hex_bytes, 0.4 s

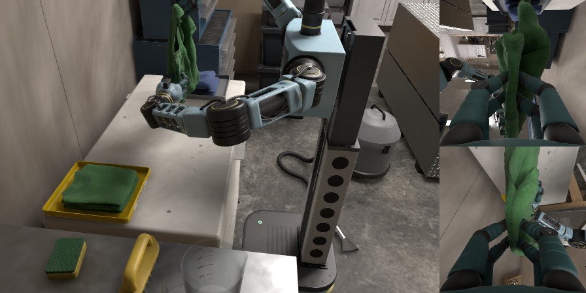R -127 313 1170, -43 76 -49, 85 16 -51, 0, tips 18 -5 132, 19 10 132, -19 9 132, -19 -7 132. L -134 523 1110, 23 -4 97, -97 0 23, 0, tips 19 9 132, 19 -7 132, -19 -12 131, -19 3 131. Base. Camera 764, 1 59 81, 100 -1 0

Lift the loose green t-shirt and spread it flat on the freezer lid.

8257EE7E57F78007B7FFF8008008008008008008008008008008008007BC7F37387B492482FFFF800800800800800800800800800800800800800800800
